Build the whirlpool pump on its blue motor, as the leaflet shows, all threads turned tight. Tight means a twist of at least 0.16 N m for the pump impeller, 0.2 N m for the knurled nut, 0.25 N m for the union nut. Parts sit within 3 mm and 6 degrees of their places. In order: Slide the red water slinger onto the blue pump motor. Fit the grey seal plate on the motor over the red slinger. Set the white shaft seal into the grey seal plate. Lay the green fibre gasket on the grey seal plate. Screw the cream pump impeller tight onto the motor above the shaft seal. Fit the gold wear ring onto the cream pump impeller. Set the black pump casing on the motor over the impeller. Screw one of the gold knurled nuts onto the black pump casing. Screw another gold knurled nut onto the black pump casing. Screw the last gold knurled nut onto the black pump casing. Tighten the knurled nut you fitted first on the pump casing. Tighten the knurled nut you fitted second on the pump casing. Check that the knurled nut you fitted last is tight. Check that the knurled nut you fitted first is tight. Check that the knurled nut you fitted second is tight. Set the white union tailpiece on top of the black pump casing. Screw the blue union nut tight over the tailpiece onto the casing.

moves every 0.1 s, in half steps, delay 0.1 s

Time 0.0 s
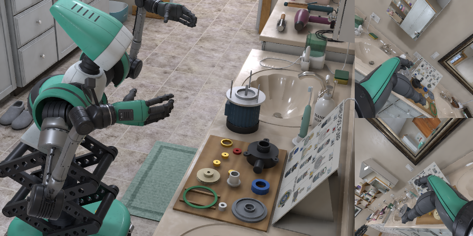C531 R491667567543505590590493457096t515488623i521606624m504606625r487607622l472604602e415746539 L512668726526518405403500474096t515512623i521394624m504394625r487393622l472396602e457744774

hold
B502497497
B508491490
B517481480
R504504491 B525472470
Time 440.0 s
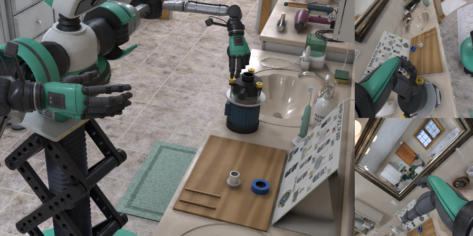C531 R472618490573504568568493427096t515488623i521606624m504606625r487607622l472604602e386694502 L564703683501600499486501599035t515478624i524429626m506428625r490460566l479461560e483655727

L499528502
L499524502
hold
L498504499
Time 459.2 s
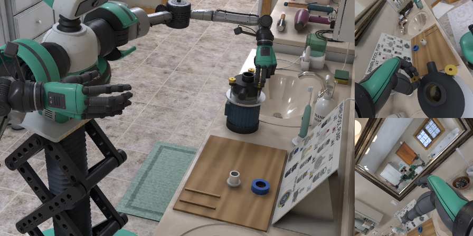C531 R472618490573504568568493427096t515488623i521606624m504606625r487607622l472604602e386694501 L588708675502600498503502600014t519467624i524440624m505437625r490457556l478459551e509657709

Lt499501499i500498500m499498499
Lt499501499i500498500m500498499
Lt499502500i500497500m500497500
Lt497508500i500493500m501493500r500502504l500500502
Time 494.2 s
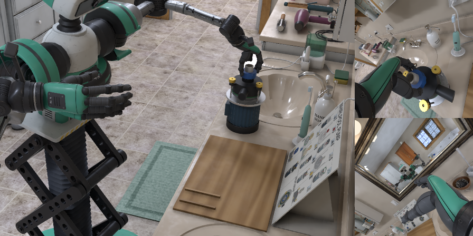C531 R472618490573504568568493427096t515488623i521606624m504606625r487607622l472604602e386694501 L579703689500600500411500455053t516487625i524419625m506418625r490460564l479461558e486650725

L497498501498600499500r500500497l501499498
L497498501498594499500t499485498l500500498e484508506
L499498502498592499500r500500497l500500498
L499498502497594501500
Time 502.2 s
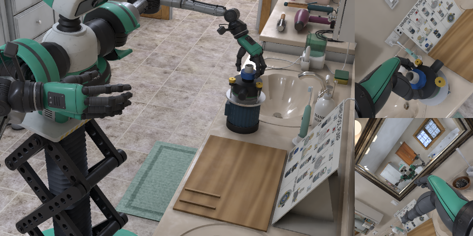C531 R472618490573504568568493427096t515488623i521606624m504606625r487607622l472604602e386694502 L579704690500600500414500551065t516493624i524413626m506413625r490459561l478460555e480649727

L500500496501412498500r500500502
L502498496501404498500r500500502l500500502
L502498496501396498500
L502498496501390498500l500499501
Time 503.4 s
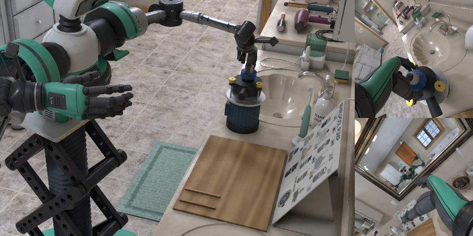C531 R472618490573504568568493427096t515488623i521606624m504606625r487607622l472604602e386694502 L579704689501600500471500404065t516493624i524413626m506414625r490460566l479461559e502658715

Lt499498500m500501500
L502500501500502500500t499495500i500504500m500505500
L500500500500506500500t500495500
L500500500500514500500t500495500i500504500m500505500
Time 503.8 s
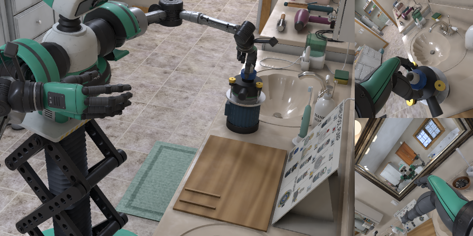C531 R472618490573504568568493427096t515488623i521606624m504606625r487607622l472604602e386694502 L579704689501600500470501405060t515490624i523415626m506416625r490460566l479461559e502658715

L498500499500522500500t500496500i500504500m501500500
L500500500499548502500t500496500i500499500
L498500499499582502500i500501500m500502500
L497500501499606502500t500491499i500504500m500507499r500500498l500500498e417456549
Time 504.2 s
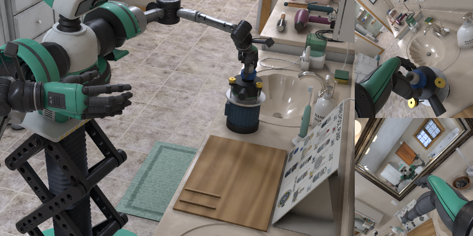C531 R472618490573504568568493427096t515488623i521606624m504606625r487607622l472604602e386694502 L580704689500600500447500415055t516487624i524417626m507417625r490460566l479461559e495653720

L495500502497614501500t500485498i500508499m500510498r500500497
L497500503497612501500l501500497
L497500503498608499500t499485498i499508499m500511498r500500497
L497500501498600499500r500500497l501499498e456492516
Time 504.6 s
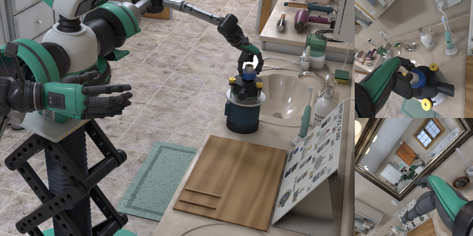C531 R472618490573504568568493427096t515488623i521606624m504606625r487607622l472604602e386694501 L579704689499600500405500468052t516485624i524418625m507418625r490460563l479461557e483647726

L497498501498594499500l500500498
L499498502498590499500r500500497l500500498
L498498504498588499500
L499498502498590499500t500485498r500499497l500499498
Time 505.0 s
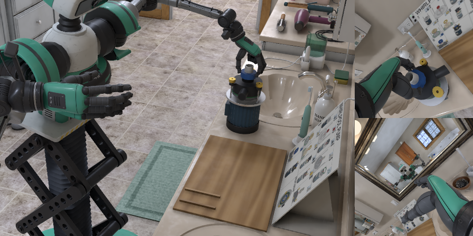C531 R472618490573504568568493427096t515488623i521606624m504606625r487607622l472604602e386694502 L579704689500600501406500534052t515485624i524419625m506418625r490460560l479460554e478647728

L501498503499596502500
L501498503499604502500
L501498503499612502500r499499498l500499498
L502496501499614502500
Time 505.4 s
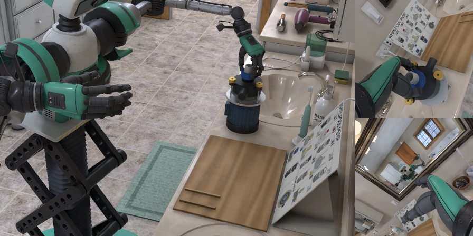C531 R472618490573504568568493427096t515488623i521606624m504606625r487607622l472604602e386694502 L579704689500600501447499585052t516486624i524419625m506418625r490459558l479459553e487652725

L502496501499614502500
L502496501499614502500t499484498r500498499
L501494498499594502500
L501494498501552503500
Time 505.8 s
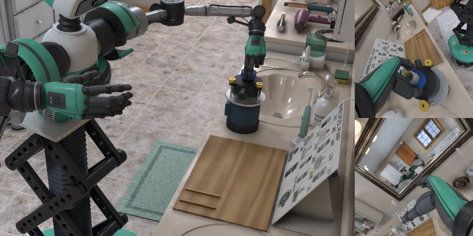C531 R472618490573504568568493427096t515488623i521606624m504606625r487607622l472604602e386694502 L579704690501600500524500597052t516485624i524419625m506418625r490458556l478458551e506657712

L499494497502518501500
L498494499
Lt497484497
L501496498499498502500t499491499i500504500m500505499
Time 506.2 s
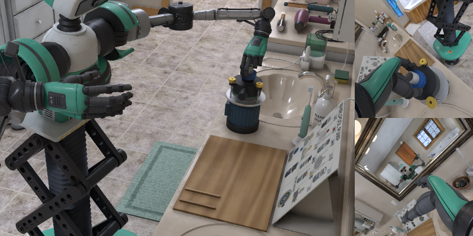C531 R472618490573504568568493427096t515488623i521606624m504606625r487607622l472604602e386694502 L579704690501600500546499589052t516486625i524419625m506418625r490457556l478458551e512658706

L501496498499492502500t500499500i500501500m500501500
L501498498500470500500t501501500i500499500m500499500
L498500499501430498500t500501500i500498500m500498500
L497500501501398498500t500501500i500497500m500498500
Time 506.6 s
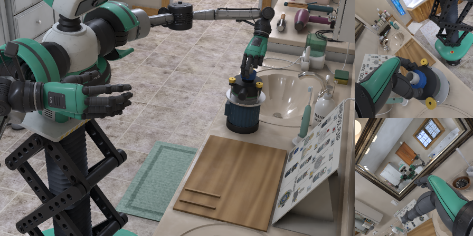C531 R472618490573504568568493427096t515488623i521606624m504606625r487607622l472604602e386694502 L579704689500600500538500593055t516488625i524418625m507418625r490457556l478458551e510658707

L496500500498384499500t501502500i499497500m500497500
L496500500498382499500t500505500i499496500m500496500r500501502l500501501e396470568
L496500498498382499500i500498500m500498500r500502506l500502505
L499500497497388497500t499503500r500501504l500501504
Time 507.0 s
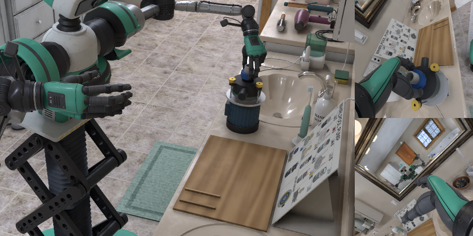C531 R472618490573504568568493427096t515488623i521606624m504606625r487607622l472604602e386694502 L579704690500600501464499593061t517490625i523415625m507414625r490457556l478459551e492653722

L499500497499398497500r500503504l501502504
L498500499499406497500t499500500r500502504l501501504
L498500499501410498500l501501504e478480506
L499500497501412498500l500499503
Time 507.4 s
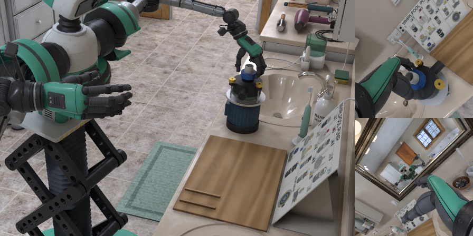C531 R472618490573504568568493427096t515488623i521606624m504606625r487607622l472604602e386694501 L579704689500600500408500538065t516493625i524414625m507414625r490461563l479461557e478646728

L501500498501408498500r500500502l500500501
L502500501501400498500l500500501
L504498500501392498500r500499501
L504498500503388499500r500499501
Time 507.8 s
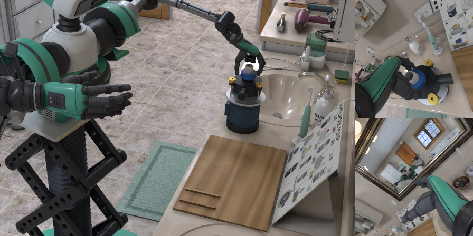C531 R472618490573504568568493427096t515488623i521606624m504606625r487607622l472604602e386694502 L579704689500600499402500482065t515493625i524414625m507414625r490461565l478461559e480646727

L503500499502384501500
L502500501502384501500
L500500500502394501500
L498500499504432502500
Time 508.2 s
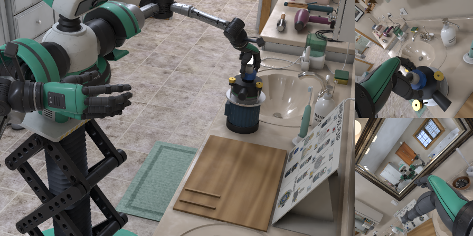C531 R472618490573504568568493427096t515488623i521606624m504606625r487607622l472604602e386694502 L579704689501600499444500417065t515493625i524414625m507414625r490460566l478461560e496653720

hold
hold
hold
hold
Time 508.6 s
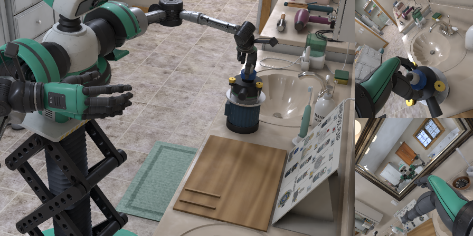C531 R472618490573504568568493427096t515488623i521606624m504606625r487607622l472604602e386694502 L579704689501600500471501404065t515493625i524414625m507414625r490460566l478461560e502658715

L501500498500504500500t500497500i500503500m500503500
L501500498500508500500t500496500i500505500m500505500
L500500500500516500500t500496500i500505500m500505500
L499500502499526502500t500496500i500505500m500501500
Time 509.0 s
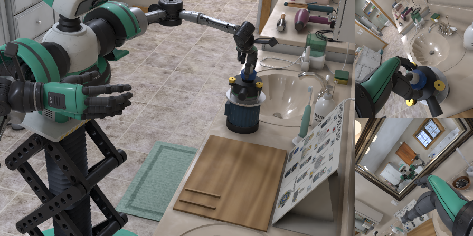C531 R472618490573504568568493427096t515488623i521606624m504606625r487607622l472604602e386694502 L579704689501600500468501405060t515491625i524416625m507416625r490460566l478461560e502657715

L497500501499558502500t500496500i499500500
L498500499499592502500t500496500i500499500m500499500
L496500500500610500500t499497500i500502500m500503500e416452546
L496500500498612499500t500492499i500507500m500507499r500500498l501499498
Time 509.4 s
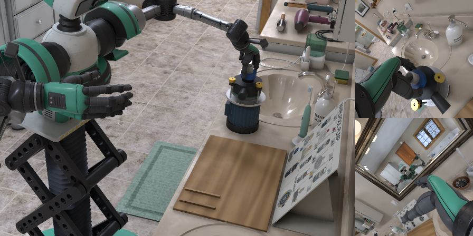C531 R472618490573504568568493427096t515488623i521606624m504606625r487607622l472604602e386694502 L579704689500600500435500424056t516488625i523417625m506416626r490460566l478461560e494652721

L497500501497608501500t500487498i499510499m500510498r500500497
L497500501497604501500t500486498i499510499l501500497
L497500501498598499500t499487498r500500497l501500497
L497498501498592499500r500500497
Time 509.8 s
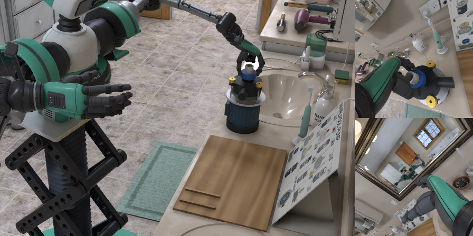C531 R472618490573504568568493427096t515488623i521606624m504606625r487607622l472604602e386694502 L579704689500600501401500490052t516486624i524419625m506418625r490460563l479460558e480645727

L497498501498588499500r500500497l500500498e499516502
L499498502497588501500r500500497l500500498
L499498502497592501500
L499498502499598502500r500499497l500499498
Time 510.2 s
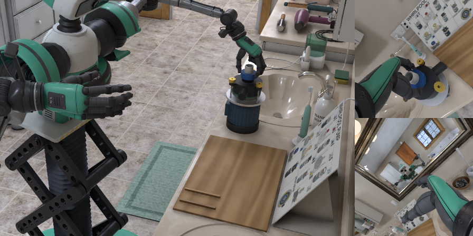C531 R472618490573504568568493427096t515488623i521606624m504606625r487607622l472604602e386694501 L579704689500600501414500550052t515486624i524419625m506418625r490460560l479461555e479647727

L500498500500606500500
L500496500500612500500
L500496500499614502500t501487499r499499499l500499498
L502496501499614502500
